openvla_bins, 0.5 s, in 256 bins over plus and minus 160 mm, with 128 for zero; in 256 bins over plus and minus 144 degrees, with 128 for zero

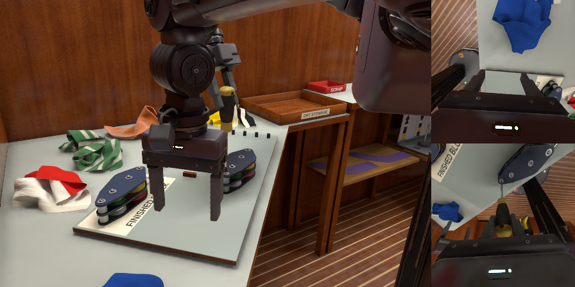R 23 -92 706, 28 96 0, 77 -23 59, 32. L -44 95 490, 0 93 37, -96 -11 26, 79. Base. Camera 416, 0 -93 -37

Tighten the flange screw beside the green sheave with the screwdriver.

129 134 130 128 133 130 0 128 128 128 128 128 128 184 128 128 128
